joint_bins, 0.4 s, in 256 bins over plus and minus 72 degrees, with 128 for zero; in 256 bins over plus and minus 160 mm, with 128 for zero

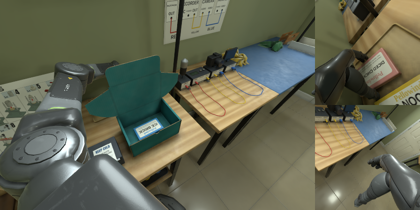R joints 99 39 -72 100 -112 93 -123, 518 -154 346, 0 0 -100, 100 0 0, 96, tips 15 -12 123, 21 106 124, 4 106 125, -13 107 122, -28 104 102. L joints 76 64 -107 43 144 -38 -75, 518 612 21, 7 16 -98, -91 42 0, 96, tips 15 9 124, 24 -103 125, 6 -102 125, -10 -40 66, -22 -39 60. Torso joints 362. Base. Head 37 46. Camera 59 51 594, 54 42 -73, 61 -79 0

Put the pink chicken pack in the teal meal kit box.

128 128 128 128 128 128 128 255 128 128 128 128 128 128 128 128 128 128 128 128 128 128 128 124 128 137 128 121 127 131 164 128 117 129 128 135 128 128 134 128 128 128 128 128 128 128 128 128 128 128 128 128
